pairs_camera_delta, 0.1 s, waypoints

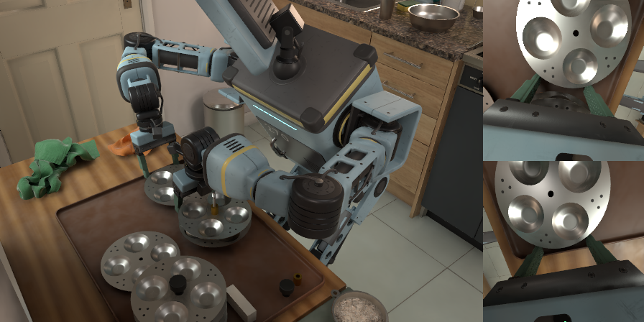R -226 20 1284, 15 90 42, -80 36 -48, 83. L -121 103 1171, -15 66 74, 80 -35 48, 84. Base. Camera 796, 0 -81 -59

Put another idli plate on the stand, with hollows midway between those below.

R: position x=+3 y=-9 z=-7 rotation rx=-0.6 ry=-0.2 rz=-0.1 grip=-1 | L: position x=-2 y=-10 z=-6 rotation rx=+0.2 ry=-0.5 rz=+0.2 grip=-2 | base forward=+0 left=+0 turn_left=+0.0
